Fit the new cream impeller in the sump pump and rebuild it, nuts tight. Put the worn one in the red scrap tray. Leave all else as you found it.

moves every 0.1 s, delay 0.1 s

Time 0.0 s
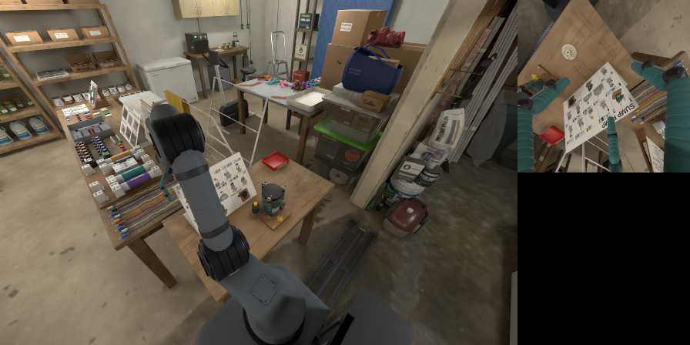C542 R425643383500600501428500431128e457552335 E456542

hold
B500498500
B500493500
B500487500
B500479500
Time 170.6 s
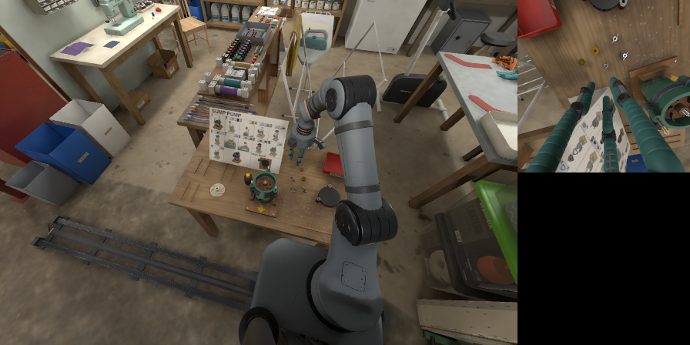C557 R541682389500600502512502401036e550570348 E515557

R463464470499517500500
R458473466499517500500
R455483463498518500500
R453492462498517500500
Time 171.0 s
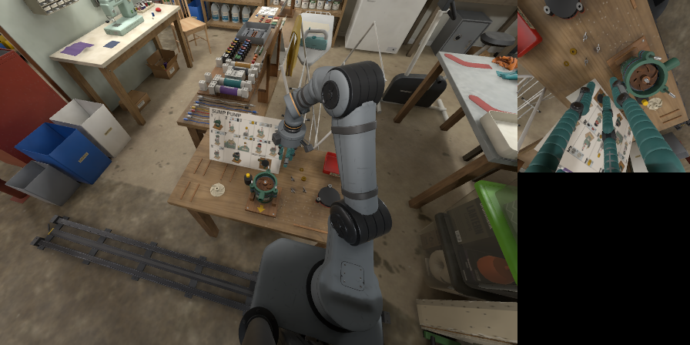C557 R525668376500600501486501401036e542556335 E515557

R455499465499516500500
R463509471499513500500
R474519479499509500500
R486528488499505500500
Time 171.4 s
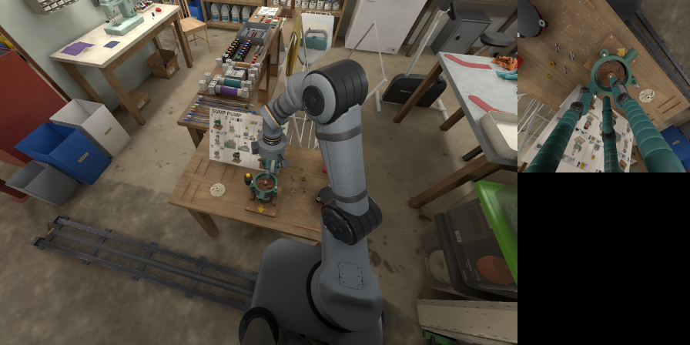C557 R508669362500600501465501406036e531552328 E515557

R494533495
R499530499
R500523500500500501500
R500515500
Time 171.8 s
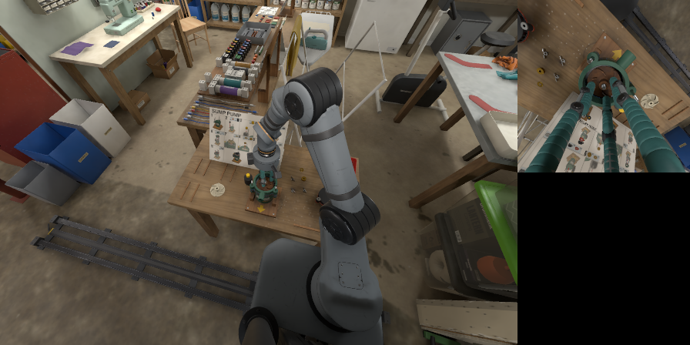C557 R505682360501600500462500407036e523559332 E515557

R500509500501500501474
R500504500
R500501500500500500500
hold
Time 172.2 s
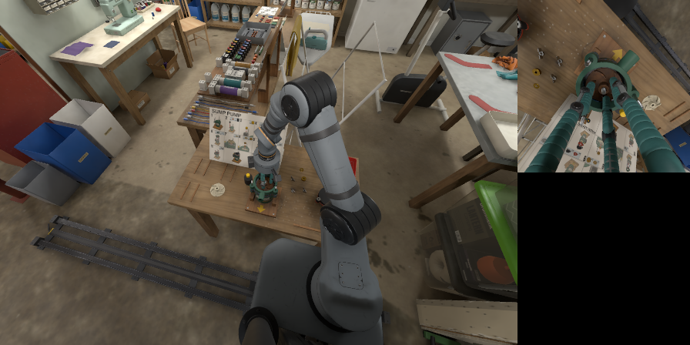C557 R505686360500600500462500408036e522561335 E515557

hold
hold
hold
hold
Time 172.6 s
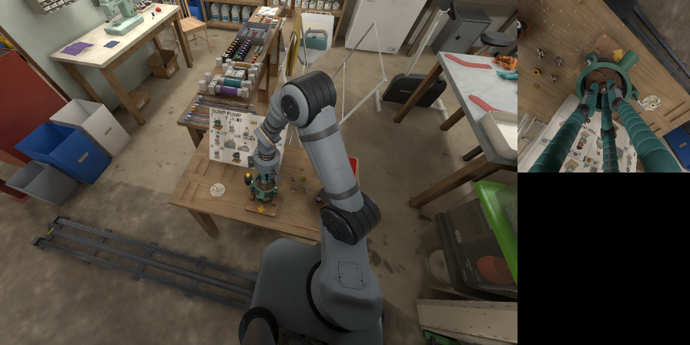C557 R505686360500600500462500408021e522561335 E515557

hold
hold
hold
hold
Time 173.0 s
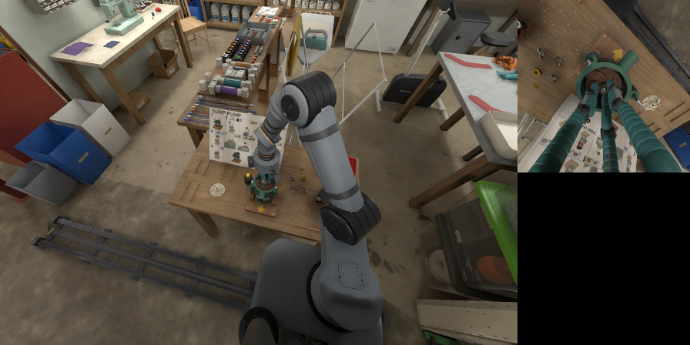C557 R505686360500600500462500408020e522561335 E515557

R500496500
R500491500
R500484500
R501478499
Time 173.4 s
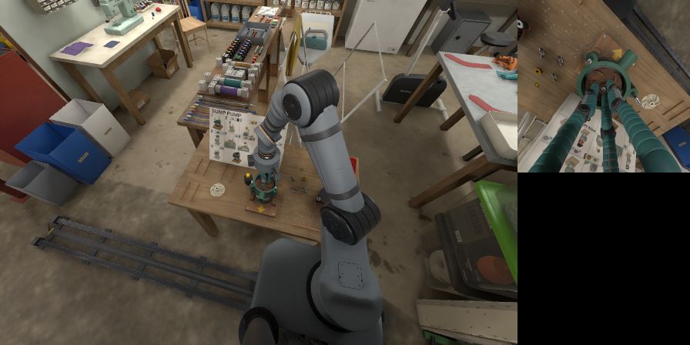C557 R505683360500600500462500407019e523560334 E515557

R500471500
R501467500
R504467502500501500500
R510472504499502500500
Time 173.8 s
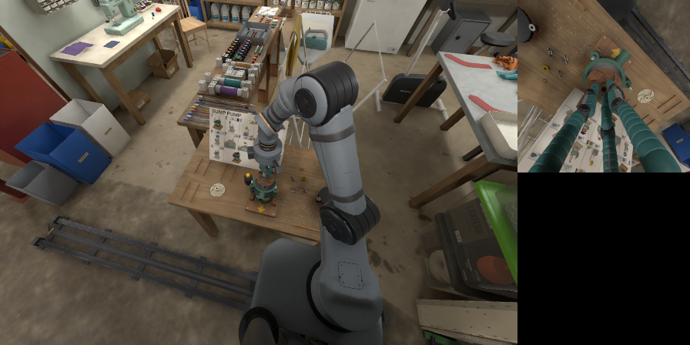C557 R505670360500600501462500408019e527553328 E515557

R522480510499505499500
R534488515500507499500
R545496520500510500500
R553501523500512500500
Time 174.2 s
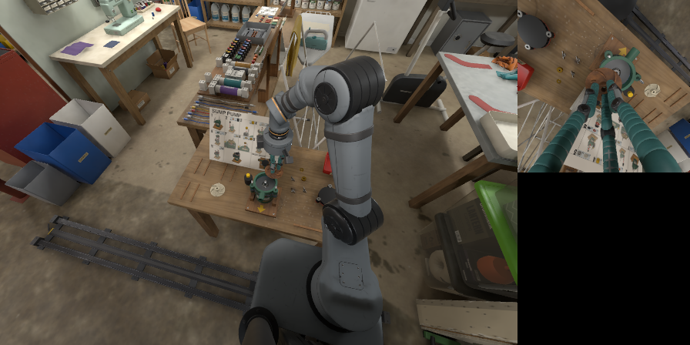C557 R516663364500600500455500411019e535550325 E515557

R557505525500512500500
R556509525500512500500
R555513524501513499500
R553517523501513499500
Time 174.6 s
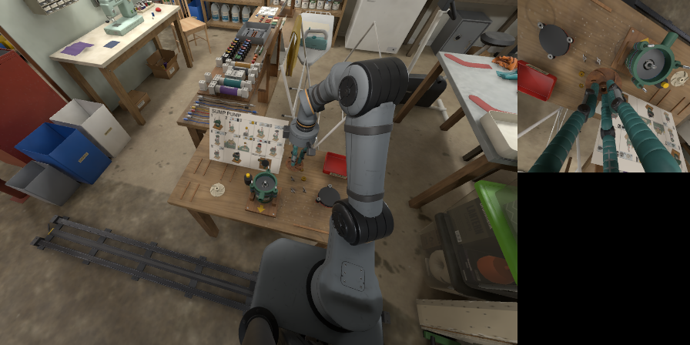C557 R540665375499600499439499421019e548552331 E515557

R552522523501512499500
R552526523501512499500
R552527523502512499500
R552527523503513499500
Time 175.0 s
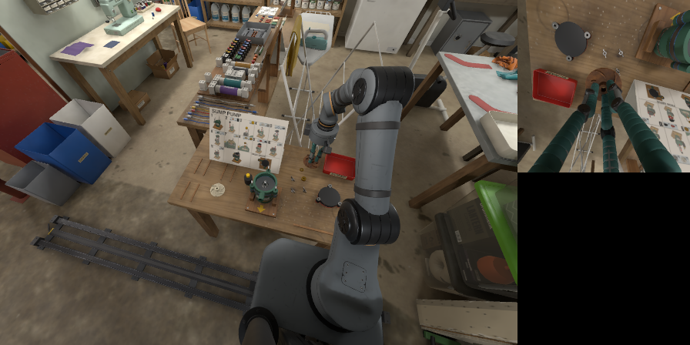C557 R563675385500600499425500433019e561560340 E515557

R551526523503513499500
R551527524503512499500
R552527524503512499500
R551527524503512499500
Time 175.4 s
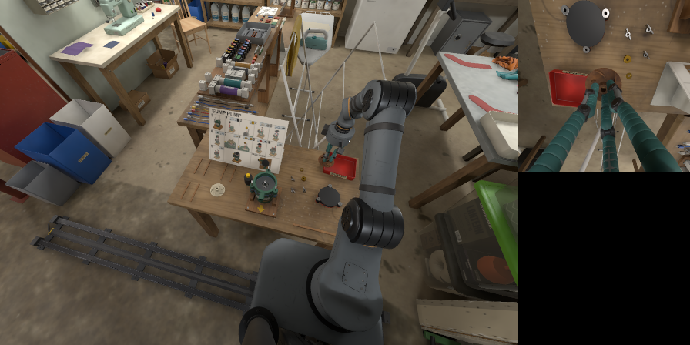C557 R585687394501600502414501448019e574573348 E515557

R549527523503512499500
R546528521503511499500
R537527518503509499500
R527524514502507499500
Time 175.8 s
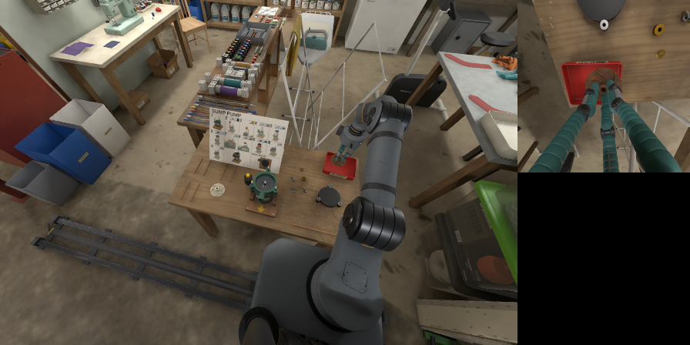C557 R606699403501600503407502464019e587591353 E515557

R515518509
R506512505501501500500
hold
R499501501
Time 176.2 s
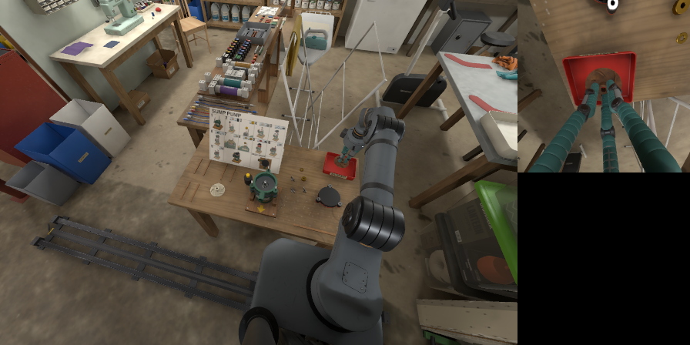C557 R612706406502600504405503469019e591604354 E515557

R499500500
hold
R500501500
R500505500
R500510500
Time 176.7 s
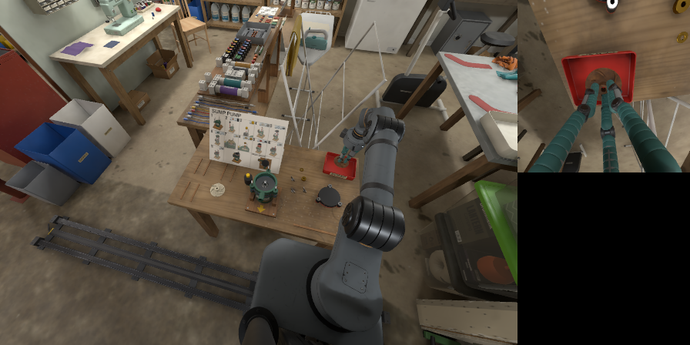C557 R612706406502600505405503469019e591604354 E515557

R500518501
R500524502
R500526501
R500523501501500499500
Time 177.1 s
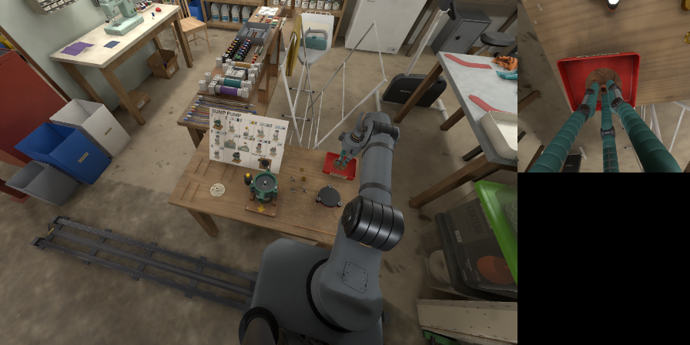C557 R612713406501600504405503469019e591612355 E515557

R501517500
R500510500
R501504501
hold
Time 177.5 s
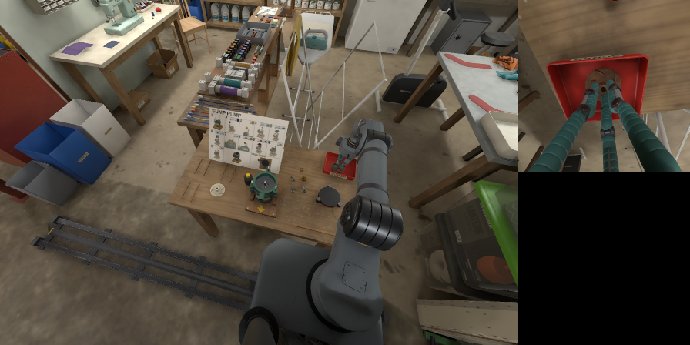C557 R612720406502600505405504469019e591619354 E515557

hold
R500502500500500500512
hold
hold
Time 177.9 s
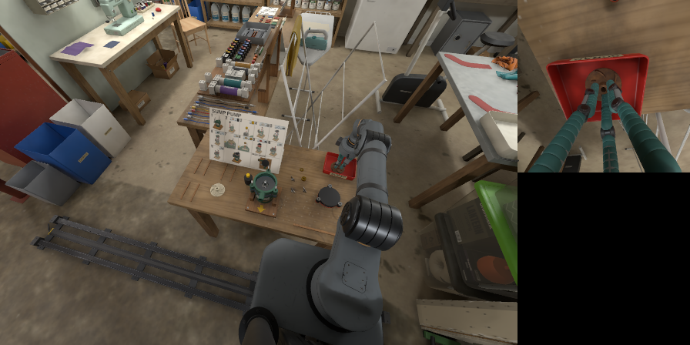C557 R612720406502600505405503469020e591620355 E515557

hold
hold
hold
hold
hold
